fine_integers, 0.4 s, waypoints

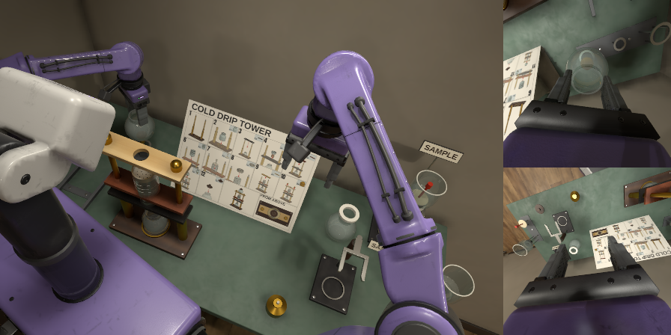R 431 -158 1203, 0 0 -100, -18 98 0, 74. L 505 420 899, 0 0 -100, 26 97 0, 55. Base. Camera 12 -266 1729, 54 29 -79, 59 -80 11
43143,-15844,120303,-2825,31278,-1,7382,50501,42009,89910,-4039,-31136,-23,5467,0,0,0

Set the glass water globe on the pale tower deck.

43145,-15880,120298,-2825,31275,5,7382,45919,35765,104048,-3344,-31199,-28,4284,1,-4,-2
